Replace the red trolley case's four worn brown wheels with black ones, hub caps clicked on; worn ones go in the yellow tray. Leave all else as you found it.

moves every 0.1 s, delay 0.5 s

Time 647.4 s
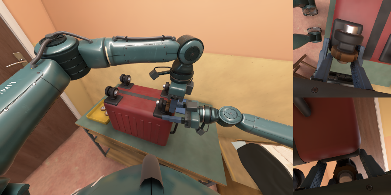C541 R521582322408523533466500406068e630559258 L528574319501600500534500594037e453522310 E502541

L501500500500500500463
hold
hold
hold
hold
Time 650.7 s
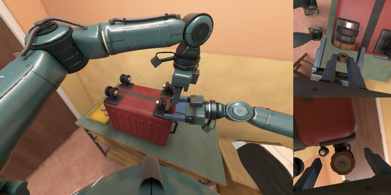C541 R523574320411531535464503407088e632549257 L526562320501600500534499594022e451516309 E502541

R500486497497502478500e487474526 L463489510
R498489498497502480500 L468488509
R496491499497502482500 L471488508e478495494
R495498502498501486500 L473487507e481494493
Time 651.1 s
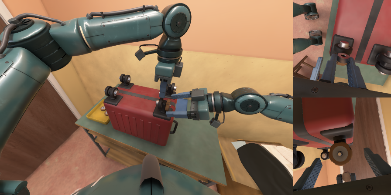C541 R525569319422551536463510408088e631541261 L513558324500600500534499594022e438515309 E502541

R495503503499500491500 L475487505500500501500e483495493
R497505503499500496500 L485491503
hold
L500500500
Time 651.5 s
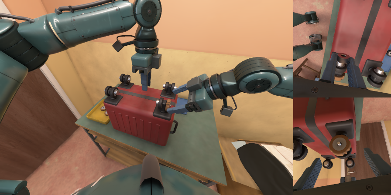C541 R524564318444575536465518408088e625530272 L496553328501600500534499594022e426515306 E502541

hold
hold
hold
L500500501
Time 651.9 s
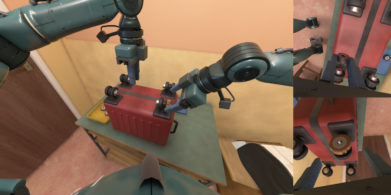C541 R523564319451580535466520408088e621527277 L490549330500600500534500594022e422513304 E502541

R499500500
hold
hold
hold
R502511501499499500474
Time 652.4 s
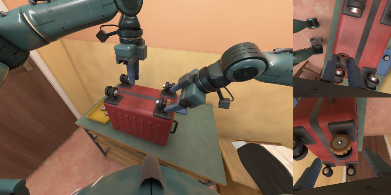C541 R523565319451580535466520408088e621527277 L490549330500600500534500594022e422513304 E502541

R504522503
R504524504
R502518503
R501509501 L499500500
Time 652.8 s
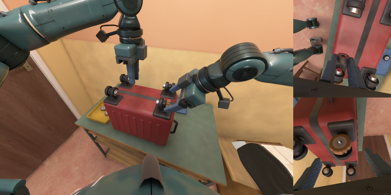C541 R523565319451580535466520408088e621527277 L490549330500600500534500594022e422513304 E502541

hold
R500500500
hold
R500500500500500500460
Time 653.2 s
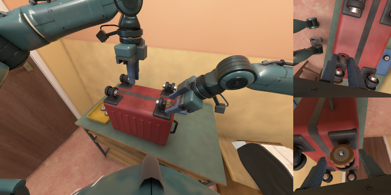C541 R524573321450580534467519407062e622532277 L490549330500600500534500594022e422513304 E502541

R500500500500500500460
R500500500500500500460
R500500500500500500460
R500501500500500500490
R500501500500500500490
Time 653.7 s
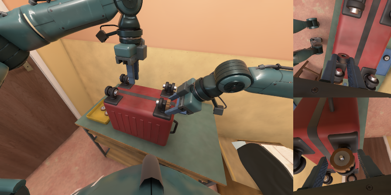C541 R524574321450580534467519407056e622532277 L489549330500600500534500594022e422513304 E502541

R501501500500500500490
R504501498
R509501497
R513501495
R514500495
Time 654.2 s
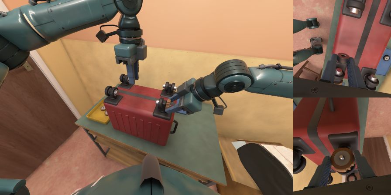C541 R524573321450580534467519408047e622532277 L489549330500600500534500594022e422513304 E502541

R511498495
R507494497
R505484499
R506476503500500499500
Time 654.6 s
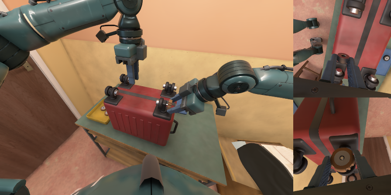C541 R528573319450579534467519408047e624533274 L489549330500600500534500594022e422513304 E502541

R510471511502500498500
R511468520505501497500e497487501
R504468525507503495500e491480509
R494469524508503493500e485478518
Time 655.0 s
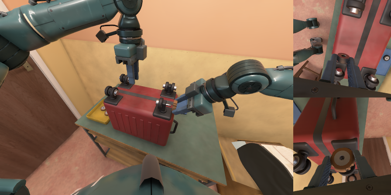C541 R530571318450580534467519407047e626533270 L489549330500600500534500594022e422513304 E502541

R483477514508502494500
R479485503506502496500
R485493498
hold
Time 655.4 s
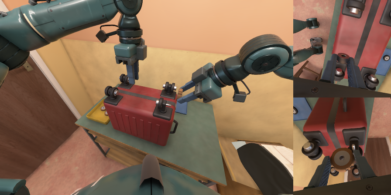C541 R533557327456580541466527410047e625527271 L489549330500600500534500594022e422513304 E502541

R499500500
hold
hold
B501502500
